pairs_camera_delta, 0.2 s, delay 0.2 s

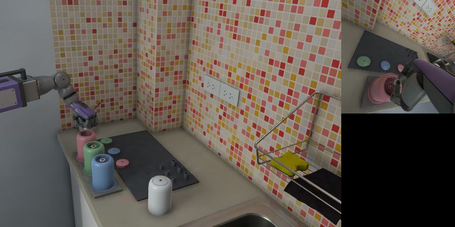R -355 67 1311, -17 90 39, 99 17 4, 0, tips 18 33 104, 19 62 104, 7 33 72, -8 28 67, -16 31 59. Base. Camera 746, 5 -92 -40

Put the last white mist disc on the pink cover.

position x=-1 y=+7 z=+5 rotation rx=+0.3 ry=-1.0 rz=-0.2 thumb thumb_x=+1 thumb_y=+3 thumb_z=-2 index index_x=+0 index_y=-3 index_z=-1 middle middle_x=+0 middle_y=+0 middle_z=+0 ring ring_x=+0 ring_y=+0 ring_z=-2 little little_x=+1 little_y=+0 little_z=+1 | base forward=+0 left=+0 turn_left=+0.0
